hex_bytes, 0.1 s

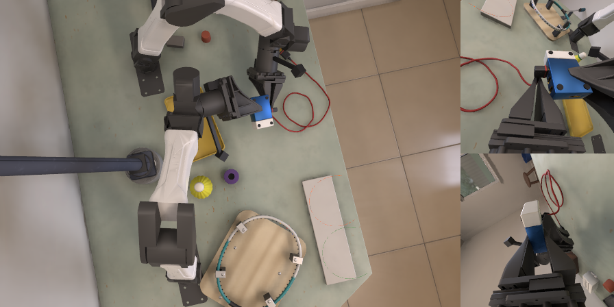R 69 848 195, 88 35 33, -40 91 10, 24. L 108 887 209, -8 49 -87, -94 -34 -10, 5. Camera 976, 1 100 10, 100 -1 0

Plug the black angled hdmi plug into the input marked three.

8058207FA7F97FD7F0D0C7E48078128068167C1FFF
